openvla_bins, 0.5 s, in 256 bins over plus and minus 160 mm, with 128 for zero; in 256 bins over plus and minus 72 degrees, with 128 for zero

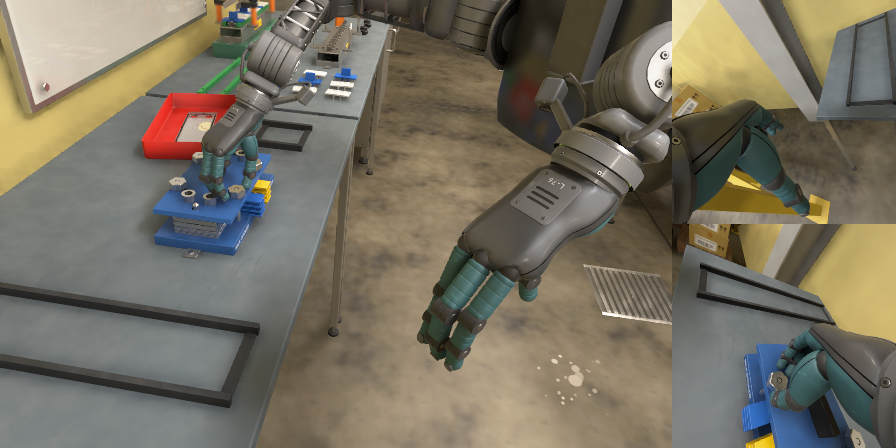R -175 -64 873, -4 83 55, -73 35 -59, 31, tips 15 24 125, 24 71 125, 6 68 125, -10 40 66. L 129 76 443, -5 83 56, 85 -26 46, 96, tips 15 12 123, 21 -106 124, 4 -106 125, -12 -107 122. Base. Camera 533, 5 -83 -56

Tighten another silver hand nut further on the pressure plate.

128 128 128 128 128 128 66 128 126 128 128 122 128 127 125 128 128 128 128 128 128 128 128 128 128 255 128 128 128 128 128 128 128 128 128 128 128 128 128 128 128
